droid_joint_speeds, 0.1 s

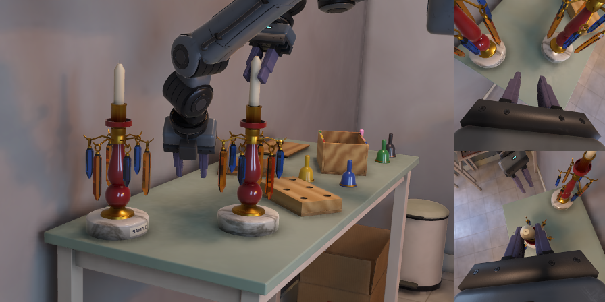R joints 73 25 -77 112 -64 -16 -88, 433 76 342, 15 57 -81, 97 -26 0, 24. L joints 83 62 -118 92 -29 21 -132, 494 290 176, 16 -58 -80, -97 -26 0, 36. Torso joints 626. Base. Camera 21 1584 518, 29 -93 -22, -95 -31 4

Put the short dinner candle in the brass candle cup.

[-0.09, 0.03, -0.05, 0.00, 0.08, -0.06, -0.09, 0.83, 0.00, 0.00, 0.00, 0.00, 0.00, 0.00, 0.00, 0.62, 0.000, 0.000, 0.000, 0.00]
